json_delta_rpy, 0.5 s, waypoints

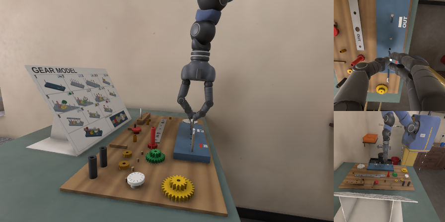R 464 -590 133, 1 -1 -100, -100 9 -1, 0, tips 0 -8 176, 15 12 179, -15 6 176. Base. Camera 543 -32 272, 3 -97 -24, -100 -4 6

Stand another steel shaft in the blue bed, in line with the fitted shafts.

{"arm": {"position": {"x": 1.9, "y": -0.2, "z": -12.3}, "rotation": {"roll": -1.7, "pitch": 2.5, "yaw": -0.1}, "thumb": {"thumb_x": 0.0, "thumb_y": 5.9, "thumb_z": -2.5}, "index": {"index_x": 0.0, "index_y": -8.3, "index_z": -3.2}, "middle": {"middle_x": 0.0, "middle_y": -1.1, "middle_z": -0.4}}, "base": {"forward": 0.1, "left": 0.2, "turn_left": 0.0}}
